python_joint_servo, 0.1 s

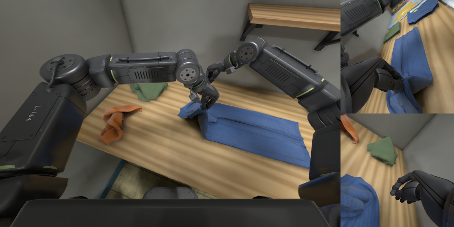R joints 81 51 -70 93 84 -66 0, 589 -197 175, 0 0 -100, 76 65 0, 0, tips 12 48 102, 21 40 101, 3 41 104, -11 42 102, -24 44 92. L joints 95 12 -89 99 90 -55 9, 428 -142 176, 0 0 -100, -18 98 0, 0, tips 12 -33 106, 18 -45 106, 3 -45 106, -11 -39 103, -24 -40 92. Torso joints 657. Base. Head 0 52. Camera 129 -2 520, 61 0 -79, 0 -100 0
right.servo_j([1.409, 0.886, -1.226, 1.622, 1.472, -1.147, 0.007])
right.gripper.move(0.000)
right.move_thumb(0.012, 0.048, 0.102)
right.move_index(0.021, 0.040, 0.101)
right.move_middle(0.003, 0.041, 0.104)
right.move_ring(-0.011, 0.042, 0.102)
right.move_little(-0.024, 0.044, 0.092)
left.servo_j([1.659, 0.209, -1.554, 1.724, 1.566, -0.952, 0.157])
left.gripper.move(0.000)
left.move_thumb(0.012, -0.033, 0.106)
left.move_index(0.018, -0.045, 0.106)
left.move_middle(0.003, -0.045, 0.106)
left.move_ring(-0.011, -0.039, 0.103)
left.move_little(-0.024, -0.040, 0.092)
torso.move(0.657)
base.move(0.000, 0.000, 0.000)
head.move(-0.001, 0.909)

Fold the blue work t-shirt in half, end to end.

right.servo_j([1.408, 0.883, -1.227, 1.623, 1.469, -1.146, 0.010])
right.move_thumb(0.008, 0.039, 0.104)
right.move_index(0.021, 0.041, 0.101)
right.move_middle(0.003, 0.043, 0.105)
right.move_ring(-0.011, 0.043, 0.102)
right.move_little(-0.024, 0.045, 0.092)
left.servo_j([1.658, 0.215, -1.554, 1.727, 1.567, -0.952, 0.154])
left.move_thumb(0.020, -0.080, 0.075)
left.move_index(0.015, -0.018, 0.091)
left.move_middle(0.004, -0.031, 0.098)
left.move_ring(-0.010, -0.039, 0.103)
